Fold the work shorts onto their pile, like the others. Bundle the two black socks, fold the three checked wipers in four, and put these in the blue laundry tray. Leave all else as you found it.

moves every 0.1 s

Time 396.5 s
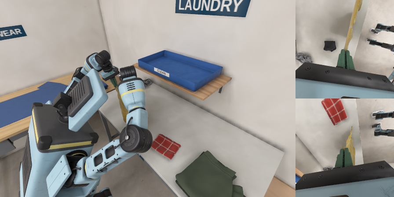C536 R484629416507598519422517440002e490607336 L443628467520598503424517437002e375617495

hold
hold
hold
hold
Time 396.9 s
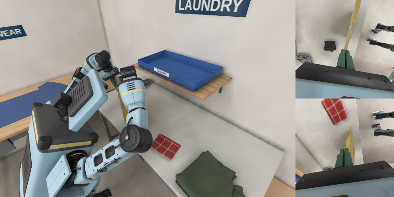C536 R484629416507598519422517440002e490607337 L443628467520598503424517437002e375617495

hold
hold
hold
hold
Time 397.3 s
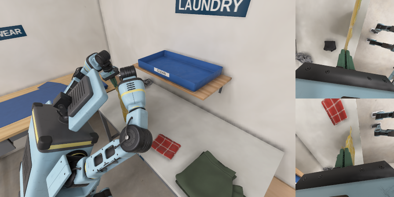C536 R484629416507598519422517440002e490607337 L443628467520598503424517437002e375617495

hold
hold
hold
R506510505500500498500 L506509505501499499500
